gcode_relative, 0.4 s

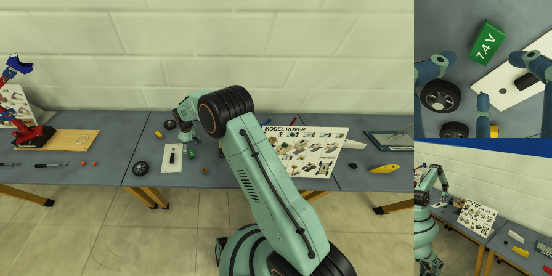R 534 279 88, 1 0 -100, -30 95 0, 69, tips 0 -43 147, 37 21 147, -36 21 147. Base. Camera 43 205 767, 62 -4 -78, -7 -100 0

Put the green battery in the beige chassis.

G91 G1 X-12.4 Y0.0 Z-24.3 A0.0 B0.5 C0.5 S69.3
